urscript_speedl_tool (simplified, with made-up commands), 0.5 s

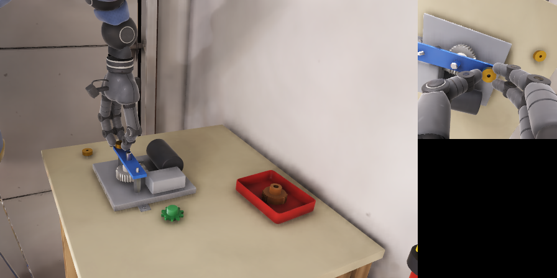R -183 429 863, 0 100 0, -68 0 73, 17, tips 0 -20 176, 15 19 178, -15 19 178. Camera 1371, 3 43 90, 100 -8 0

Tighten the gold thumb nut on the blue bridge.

speedl(in_tool([0.003, 0.002, 0.001, 0.01, 0.00, 1.80]), a=5)
rq_move(251)
set_thumb([0.000, -0.004, 0.003])
set_index([0.000, 0.000, 0.000])
set_middle([0.000, 0.000, 0.000])
